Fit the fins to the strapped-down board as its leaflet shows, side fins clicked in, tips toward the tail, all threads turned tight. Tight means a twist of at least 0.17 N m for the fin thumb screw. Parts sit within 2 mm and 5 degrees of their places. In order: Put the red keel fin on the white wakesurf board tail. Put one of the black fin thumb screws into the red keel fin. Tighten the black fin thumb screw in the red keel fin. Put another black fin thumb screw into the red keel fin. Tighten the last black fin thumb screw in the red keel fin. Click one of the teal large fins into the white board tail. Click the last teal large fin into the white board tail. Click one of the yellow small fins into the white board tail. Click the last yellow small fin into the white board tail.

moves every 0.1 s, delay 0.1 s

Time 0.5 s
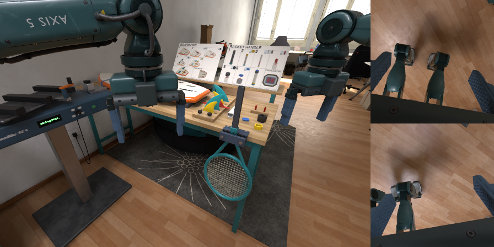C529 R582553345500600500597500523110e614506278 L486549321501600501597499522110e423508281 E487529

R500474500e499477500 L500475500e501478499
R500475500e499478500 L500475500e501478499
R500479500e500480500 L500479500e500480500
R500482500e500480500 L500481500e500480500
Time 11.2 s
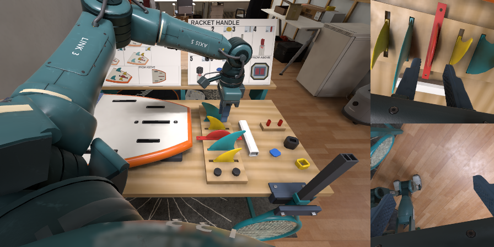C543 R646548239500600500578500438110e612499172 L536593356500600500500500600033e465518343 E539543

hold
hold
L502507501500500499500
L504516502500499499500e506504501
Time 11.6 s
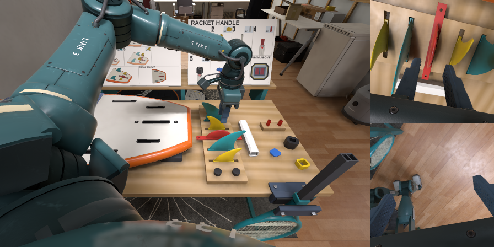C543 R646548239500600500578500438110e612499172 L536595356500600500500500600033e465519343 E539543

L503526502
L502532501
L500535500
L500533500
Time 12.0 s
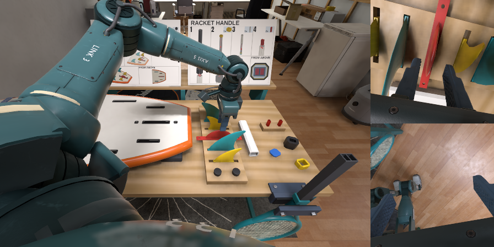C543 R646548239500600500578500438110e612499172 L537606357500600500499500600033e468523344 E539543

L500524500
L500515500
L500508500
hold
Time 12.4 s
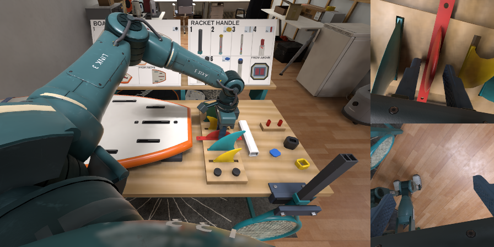C543 R646548239500600500578500438110e612499172 L537616357501600500499500600033e471528344 E539543

hold
hold
L500500500500500500468
hold
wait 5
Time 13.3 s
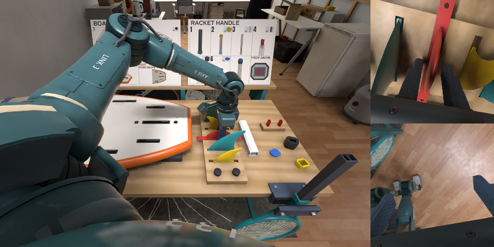C543 R646548239500600500578500438110e612499172 L537616357501600500499500600023e471529344 E539543

hold
hold
hold
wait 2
L500490500
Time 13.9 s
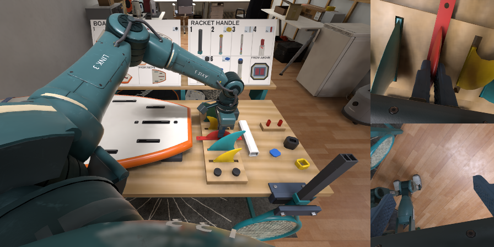C543 R646548239500600500578500438110e612499172 L537616357501600500499500600007e471529344 E539543

L499479500
L496466501
L491459502
L479460504
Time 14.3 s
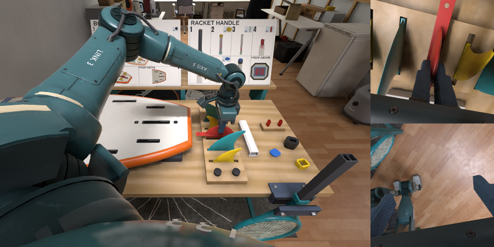C543 R646548239500600500578500438110e612499172 L536608357501600500499500600007e468525344 E539543

L465468506
L455479507
L451491508499500500500
L449497509e450514492
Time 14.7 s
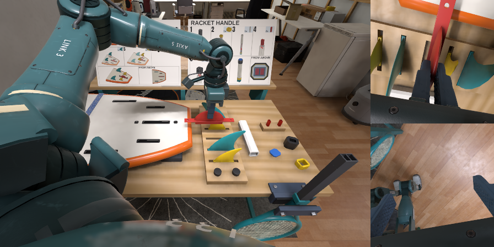C543 R646548239500600500578500438110e612499172 L523593359501600501499499600007e452519342 E539543

L448499509e450518489
L448499509
L449498508
L449499508
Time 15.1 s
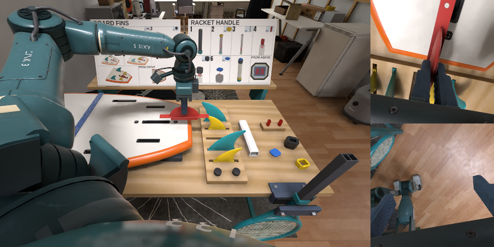C543 R646548239500600500578500438110e612499172 L497592364502600500499500600007e425528335 E539543

L451499508
L458504507
L469510506
L483515503
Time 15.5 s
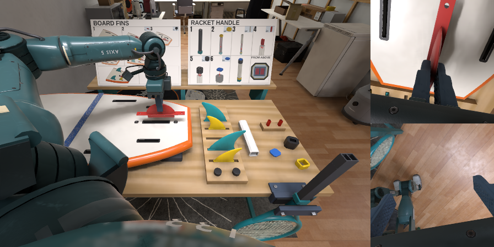C543 R646548239500600500578500438110e612499172 L479592367502600500499500600007e414533329 E539543

L494515501
L499510500
hold
L501500500
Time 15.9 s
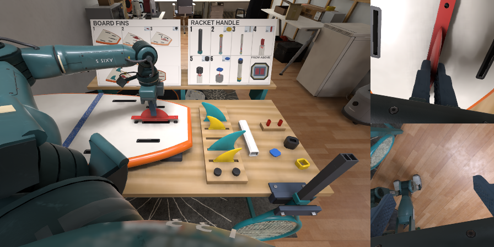C543 R646548239500600500578500438110e612499172 L474598367501600500499500600007e411536327 E539543

hold
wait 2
L501502501
L501504501
L500505501
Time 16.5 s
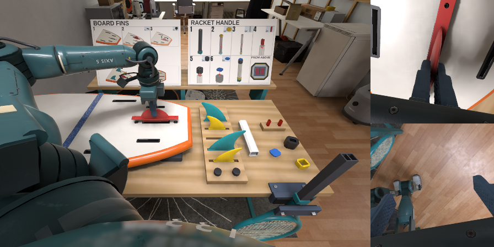C543 R646548239500600500578500438110e612499172 L475599368501600500499500600007e412536327 E539543

L500504500
L500504500
L500504500
L500505500
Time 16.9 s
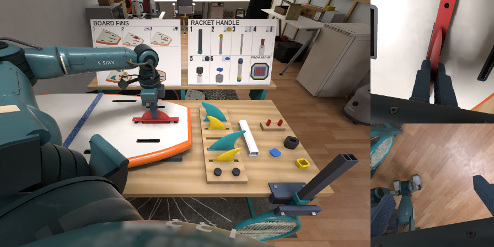C543 R646548239500600500578500438110e612499172 L475601368501600500499500600007e412536327 E539543

L500506500
L500506500
L500506500
hold
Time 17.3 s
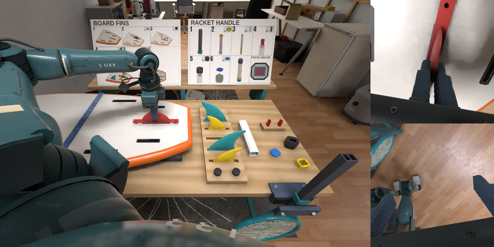C543 R646548239500600500578500438110e612499172 L475603368501600500499500600007e412536328 E539543

L500501500
hold
hold
L500501500500500500523
hold
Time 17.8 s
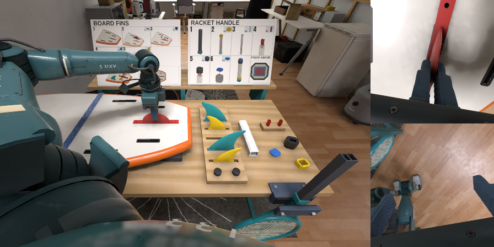C543 R646548239500600500578500438110e612499172 L475604368501600500499500600008e412536328 E539543

hold
hold
hold
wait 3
L500490499500500500508
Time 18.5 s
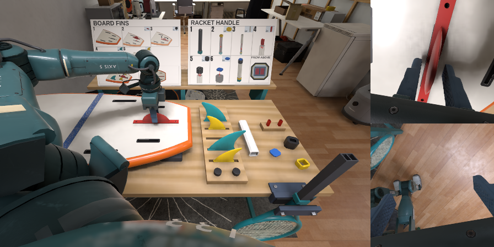C543 R646548239500600500578500438110e612499172 L475604368501600500499500600030e412536328 E539543

L502479498500498500500
L510471491500490500500
L519469483500482500500
L529481474500473501500
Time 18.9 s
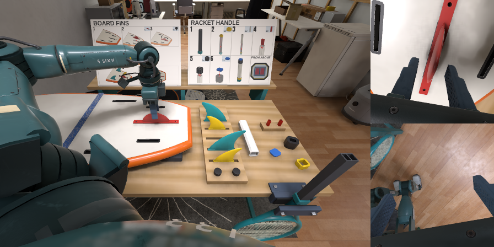C543 R646548239500600500578500438110e612499172 L478594365501600501489500599038e413535328 E539543

L536498468499466501500
L539510466499463500500
L539514465500462499500e528489516
L538515465500463499500e531489516
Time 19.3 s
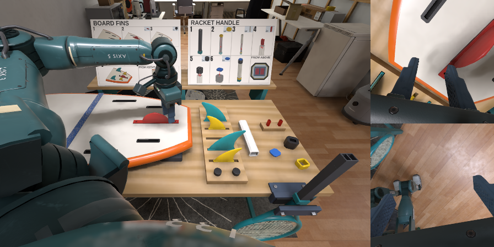C543 R646548239500600500578500438110e612499172 L491593353500600500448500585038e419531333 E539543

L538515465500463500500e537490517
L538516465500463500500e541490516
L539516465500462499500
L539515465500462499500
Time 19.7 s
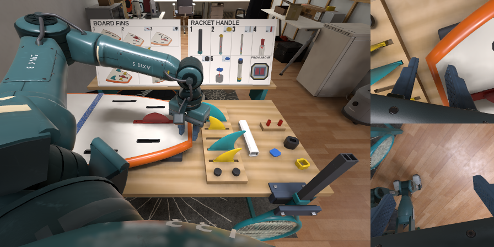C543 R646548239500600500578500438110e612499172 L508600338500600500411500545038e435526340 E539543

L538515466500463499500
L535516469500466500500
L531516472500470500500
L519517482500481499500e530504501
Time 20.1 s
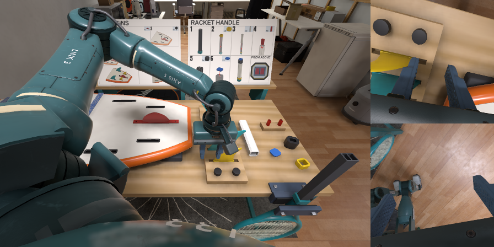C543 R646547239500600500578500438110e612499172 L526608321500600500401500486038e462527345 E539543

L508516493500492499500
L502510499
hold
hold
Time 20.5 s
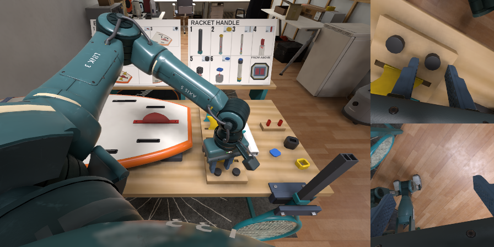C543 R646548239500600500578500438110e612499172 L530613318501600500403501474038e467528345 E539543

hold
L499506500
L499512500500499500500
L499513500
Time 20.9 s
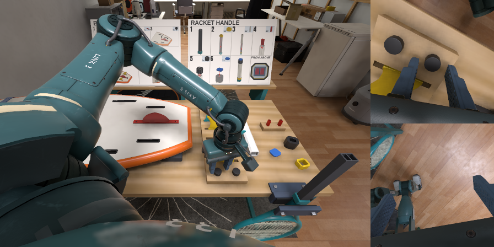C543 R646548239500600500578500438110e612499172 L530615318501600500404501474038e467529345 E539543

L500511501
L500507500
L500502500
hold
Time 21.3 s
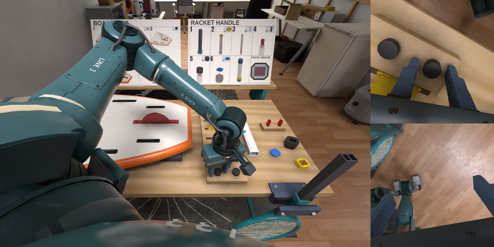C543 R646548239500600500578500438110e612499172 L530619318501600500404501473038e468531345 E539543

hold
L500500500500500500474
hold
hold
hold
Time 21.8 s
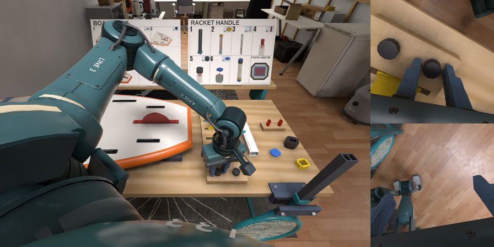C543 R646548239500600500578500438110e612499172 L530619318501600500404501473027e468531345 E539543

hold
hold
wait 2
L500490500
L498480502500499500500
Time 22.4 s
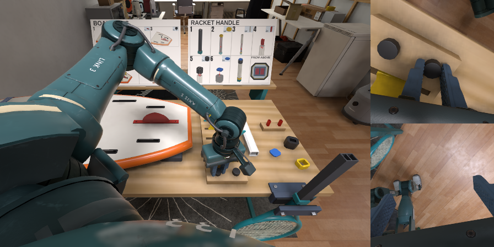C543 R646548239500600500578500438110e612499172 L530617318501600500404501473023e467531345 E539543

L488476509500492500500
L476477516500485500500
L465481523500478500500e450492496
L459486526500474500500e445497492
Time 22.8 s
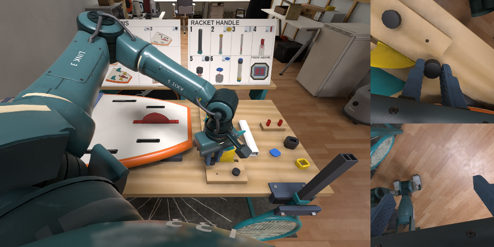C543 R646548239500600500578500438110e612499172 L522608323502600500409502458023e458527345 E539543

L457489528499473500500e445501487
L458489528500473501500
L457488528500473501500
L457489529500473501500
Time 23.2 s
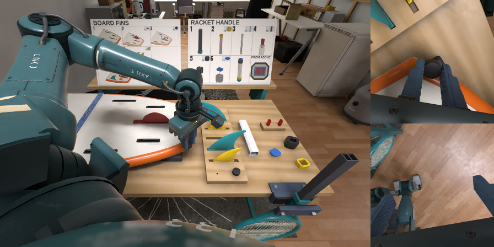C543 R646548239500600500578500438110e612499172 L501602337502600500438501422023e428529337 E539543

L457489529500473501500
L457489529500473501500
L458489529500473501500
L457488529501473501500
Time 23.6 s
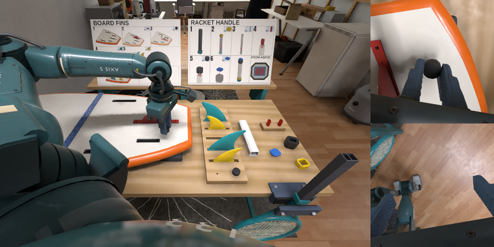C543 R646547239500600500578500438110e612499172 L485598348502600500470500405023e414534329 E539543

L457488529501473501500
L458489529500473501500
L459490529500473501500
L462493527501475501500
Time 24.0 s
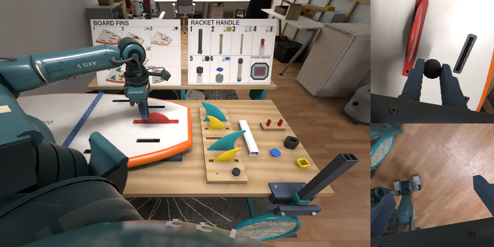C543 R646548239500600500578500438110e612499172 L464592362501600500516500401023e402542318 E539543

L471505519501482500500
L482517512500489500500
L492521506500495501500
L498517502
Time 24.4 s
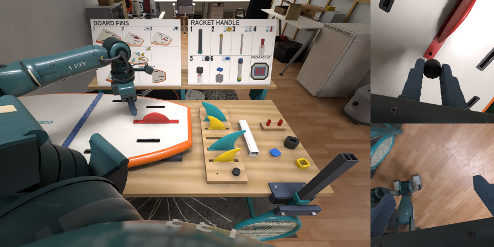C543 R646547239500600500578500438110e612499172 L455596368501600500534500406023e400544315 E539543

L500510501
L500504500
hold
hold
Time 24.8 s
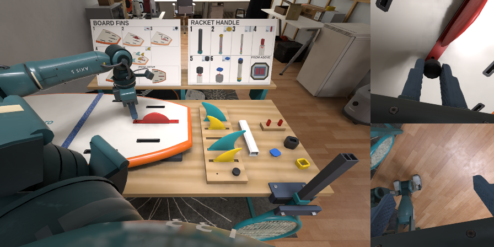C543 R646548239500600500578500438110e612499172 L455600368501600501535501406023e400544316 E539543

hold
L500502500
L501504501
L501505501
L500504500
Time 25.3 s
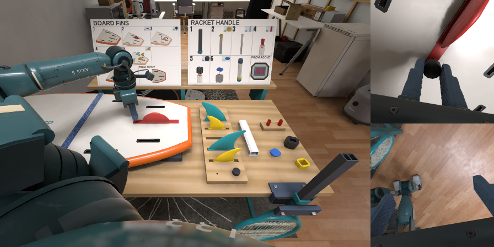C543 R646547239500600500578500438110e612499172 L455601368501600501535501406023e401544316 E539543

L500503500
L500503500
L500503500
L500503500
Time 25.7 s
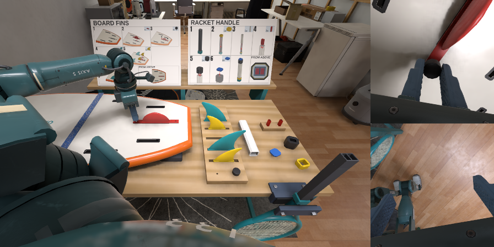C543 R646548239500600500578500438110e612499172 L455603368501600501535501406023e401544316 E539543

L500503500
L500503500
L500504500
L500504500
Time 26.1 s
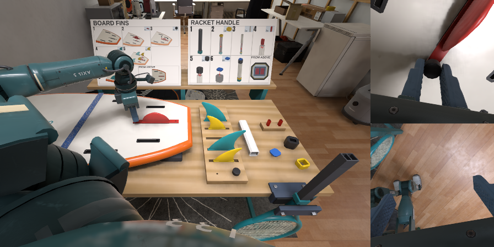C543 R646548239500600500578500438110e612499172 L455605368501600501535501406023e401544316 E539543

hold
L500501500
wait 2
L500501500500522499500
L500501500500545499500
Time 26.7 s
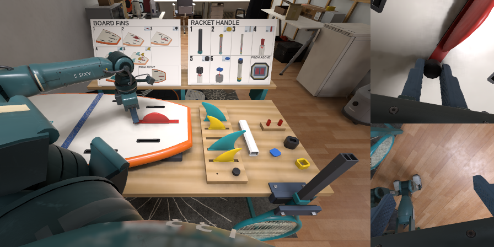C543 R646548239500600500578500438110e612499172 L455605368501600501522501402023e401544316 E539543

L500501500500553500500
L500501500500554500500
L500501500500554500500
L500501500500554500500
